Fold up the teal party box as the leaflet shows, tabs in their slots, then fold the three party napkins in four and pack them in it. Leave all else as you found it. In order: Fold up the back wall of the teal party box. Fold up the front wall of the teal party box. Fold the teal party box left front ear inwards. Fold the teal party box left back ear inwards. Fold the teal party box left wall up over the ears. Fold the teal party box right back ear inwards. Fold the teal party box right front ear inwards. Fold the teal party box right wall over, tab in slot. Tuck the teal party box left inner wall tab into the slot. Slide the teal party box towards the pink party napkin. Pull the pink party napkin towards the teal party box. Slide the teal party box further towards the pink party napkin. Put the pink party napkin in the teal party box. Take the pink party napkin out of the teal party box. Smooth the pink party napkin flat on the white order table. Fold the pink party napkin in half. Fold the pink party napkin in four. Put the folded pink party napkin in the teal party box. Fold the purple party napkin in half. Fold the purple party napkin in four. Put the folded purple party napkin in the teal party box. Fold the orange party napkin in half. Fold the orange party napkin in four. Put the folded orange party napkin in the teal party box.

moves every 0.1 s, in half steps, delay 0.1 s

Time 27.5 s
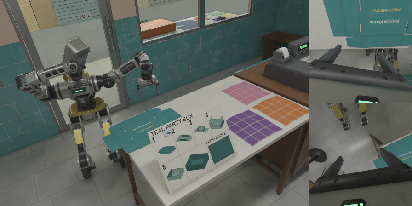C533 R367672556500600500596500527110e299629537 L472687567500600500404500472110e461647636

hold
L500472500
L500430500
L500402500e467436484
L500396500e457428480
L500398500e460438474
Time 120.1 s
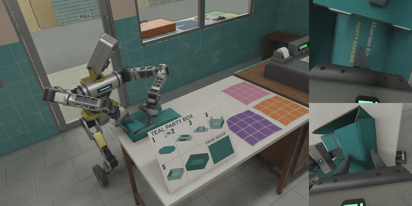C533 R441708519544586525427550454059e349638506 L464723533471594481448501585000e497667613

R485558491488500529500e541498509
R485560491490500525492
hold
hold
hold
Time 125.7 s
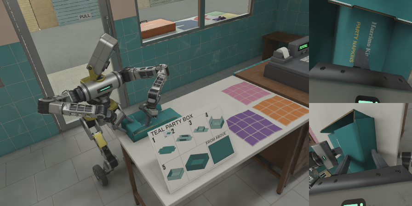C533 R440709518555577532435564460065e339649500 L465722534471594482448500585000e497666613

L503450492
L505448491
L510450477
L515452464
L517450458
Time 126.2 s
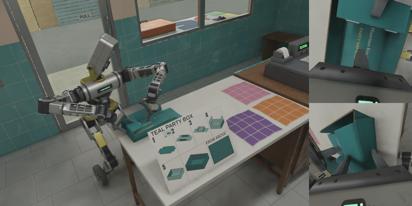C533 R440709518555577532435564460065e339649500 L467708529471594482448500585000e494661610

L519454456
L519472449
L522490442e466496446
L525500438
L525500438
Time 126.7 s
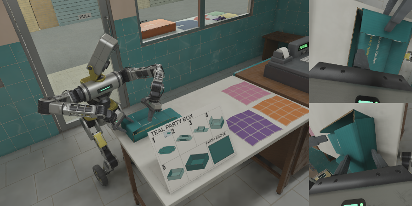C533 R440709518555577532435564460065e339650500 L472701515470594483448500585000e486659596

L521516443
L519530449
L512544469
L504546488
L500530503
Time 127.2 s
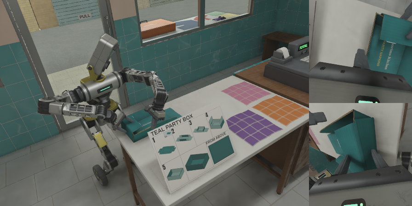C533 R439709518555577532435564460064e339649500 L476709505471594483448500586000e477665584

L495512509
L494502511
L494500511
L494500511e512488517
L494500511e511488519
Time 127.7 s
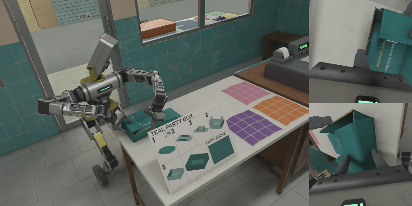C533 R439709518555577532434564460064e339649500 L474711508471594482448500585000e482665589

L491500511
L491502511
hold
L498504503
hold
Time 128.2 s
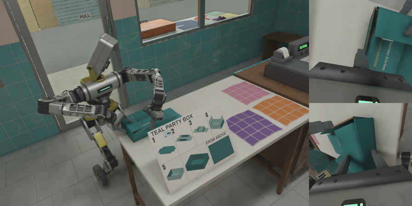C533 R439709518555577532435564460064e339649500 L473710510471594482448500585000e483664591

hold
L505492491
L511478483
L506458495
L494452518
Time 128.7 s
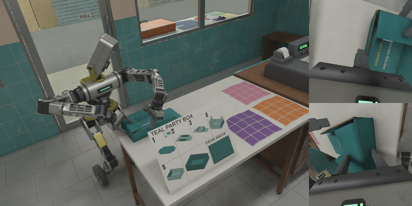C533 R439709518555577532434564460064e339650500 L474706508471594482448500585000e481662589

L476466547
L460488568e548478575
L453500577e546482578
L450502578e537486574
L450502578
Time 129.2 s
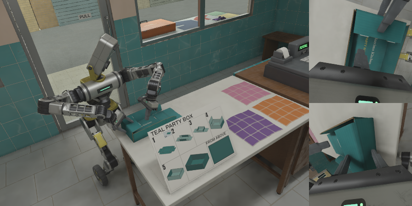C533 R439709518555577532434564459064e339649500 L464701525471594482448501585000e491657606

L452502579
L452502579
L452502579e514490557
L453502577
L453504575
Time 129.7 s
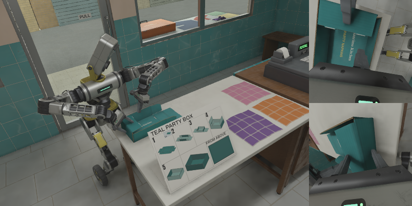C533 R439709518555577532434564459064e339650500 L451701547471594482448501585000e497655622

L458516561
L466532544
L479544524e505512509
L494546508e503508502
L504530495e502508497
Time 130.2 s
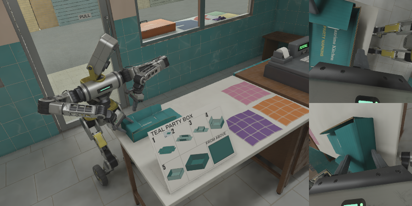C533 R439709518555577532434564459064e339649500 L444710557471594482448500585000e498657628

L507510488
L508500486
L508500486
L507502488
L508502486
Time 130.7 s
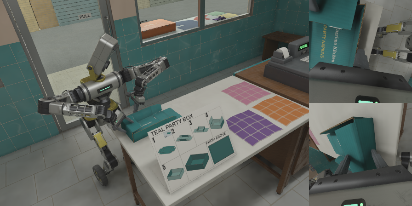C533 R439710518555577532434563459064e339649500 L446711554471594482448500585000e498658626

L510500487
L509500489
hold
L501500496
hold
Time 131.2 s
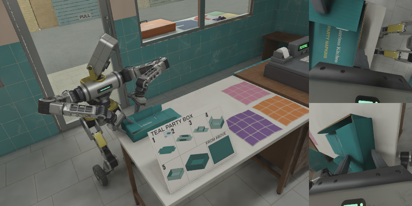C533 R439710518554578532433562459063e340649500 L447711552471594482448500585000e498658625

hold
hold
R500506500497498508497
R502508501493498512495
R502510501491500515500
R500510500492500514497
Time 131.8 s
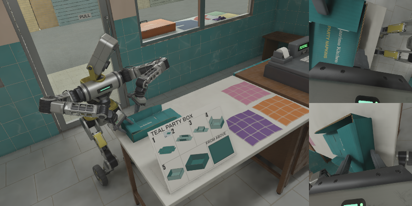C533 R439711518549582530430557457058e343646501 L447711552471594482448500585000e498658625

R500506500495500509500
hold
hold
R501506498495500506500
R501508498491500511496
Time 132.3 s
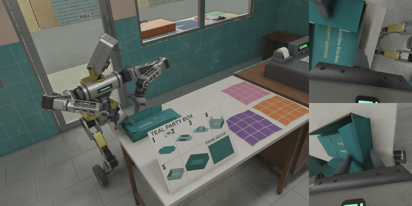C533 R439712518544585527427552455056e346644502 L447711552471594482448500585000e498658625

R502508501493500512500
R500510500493500512493
R498514499491500515500
R498514499491500515497
R498510499494500511500
